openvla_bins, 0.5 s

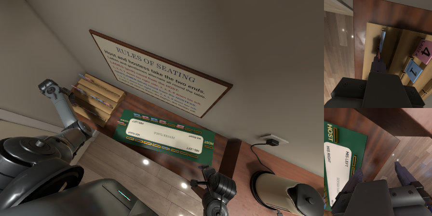R 221 359 650, 0 37 93, 23 90 -36, 94. L -622 -39 887, 0 37 93, 46 -82 33, 2. Base. Camera 1672, 0 -37 -93

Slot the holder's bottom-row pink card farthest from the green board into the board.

128 128 128 128 128 128 255 158 120 82 127 128 125 0 128 128 128
